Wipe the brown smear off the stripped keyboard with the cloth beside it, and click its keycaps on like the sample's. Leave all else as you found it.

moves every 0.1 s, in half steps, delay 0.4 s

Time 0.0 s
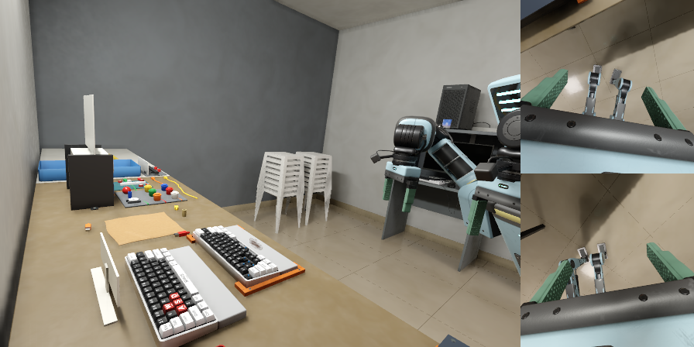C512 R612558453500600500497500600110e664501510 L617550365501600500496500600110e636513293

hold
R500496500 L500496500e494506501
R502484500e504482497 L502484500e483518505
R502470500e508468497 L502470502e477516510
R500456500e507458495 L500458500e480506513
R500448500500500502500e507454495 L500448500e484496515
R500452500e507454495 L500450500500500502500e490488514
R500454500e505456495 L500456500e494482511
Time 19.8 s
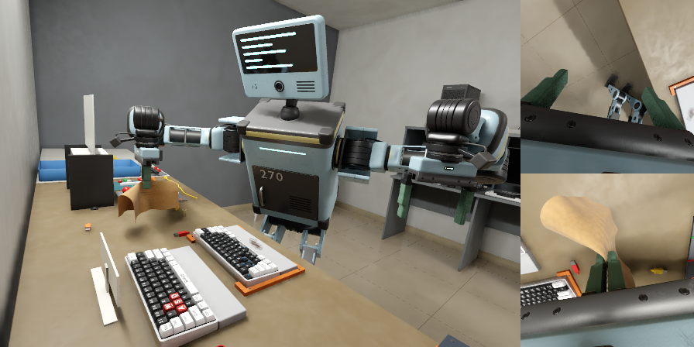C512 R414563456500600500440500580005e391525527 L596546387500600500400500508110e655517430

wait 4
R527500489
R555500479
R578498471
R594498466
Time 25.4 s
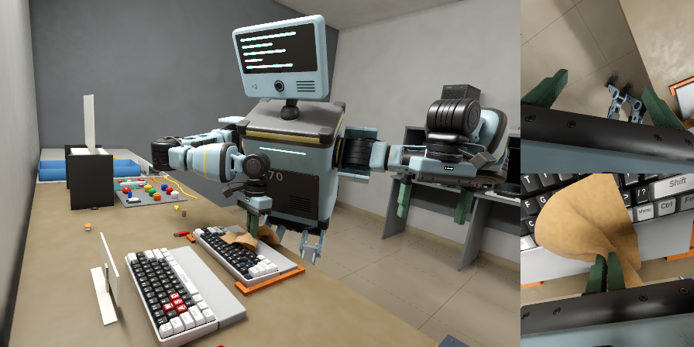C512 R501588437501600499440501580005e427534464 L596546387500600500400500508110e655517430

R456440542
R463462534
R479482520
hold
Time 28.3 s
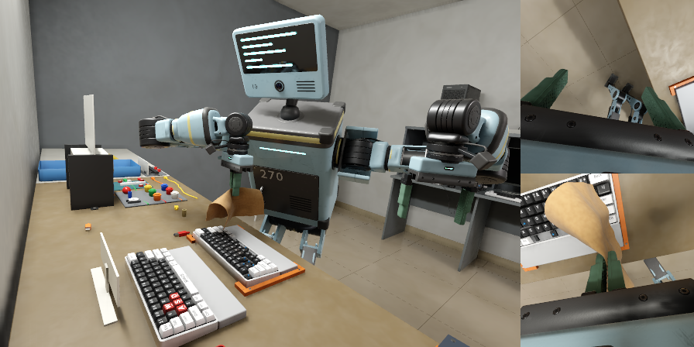C512 R483561451500600500440500580005e411521477 L597546387500600500400500508110e655517430

R388502486
R390502486
R392502487
R393506489
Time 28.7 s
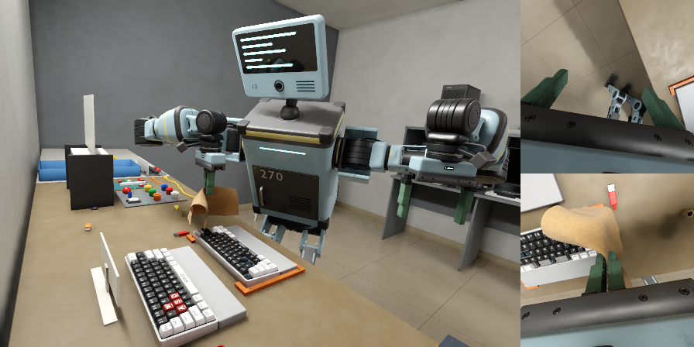C512 R462561449500600500440500580005e400522493 L596546387500600500400500508110e655517430

R400526494
R413548502
R438570514e492516548
R464578526
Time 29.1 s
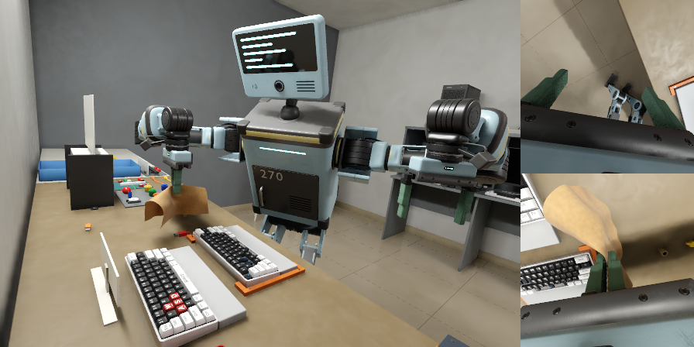C512 R438562446501600500440500580005e394524507 L596546387500600500400500508110e655517430

R473572535
R470562541
R469552544
R469550544
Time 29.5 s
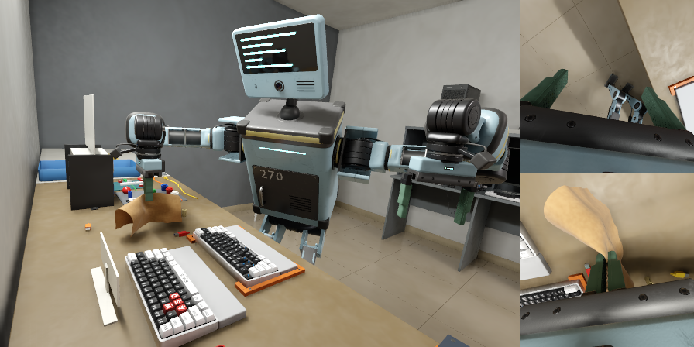C512 R419572446500600501440500580005e392527518 L596546387500600500400500508110e655516430

R470544539
R475536533500500500540
R487520518500500500540
R497506505500500500539
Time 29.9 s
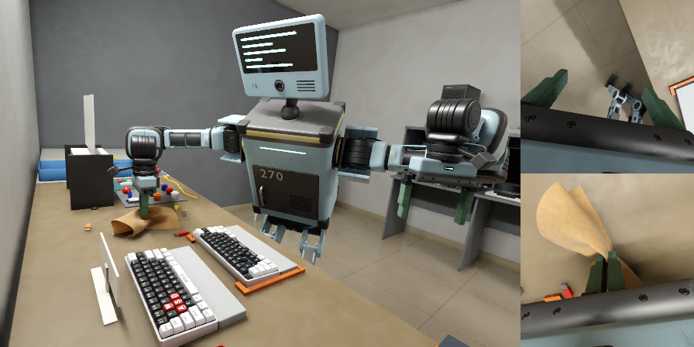C512 R412586455500600500440500580005e391530529 L596546387500600500400500508110e655516430

hold
hold
hold
hold
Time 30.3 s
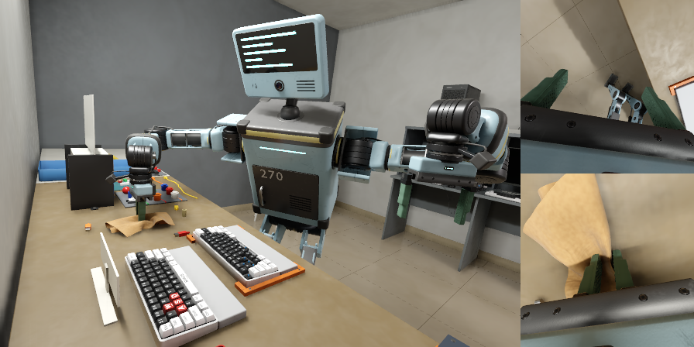C512 R407594462500600500440500580025e391531537 L596546387500600500400500508110e655516430

hold
R500476500
R500450500
R500426502
R500414502
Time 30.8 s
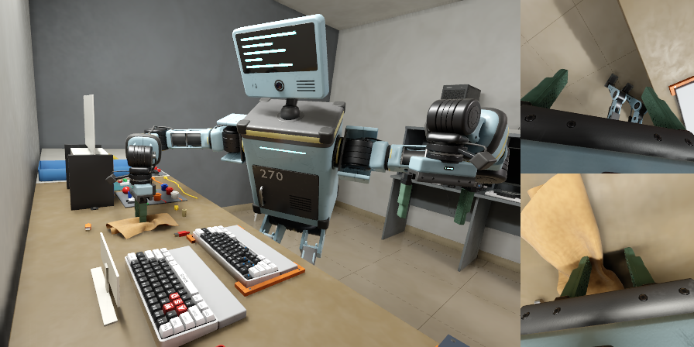C512 R407594462500600500440500580050e391531537 L596546387500600500400500508110e655516430

R500424500
R500446500
R498472500
hold
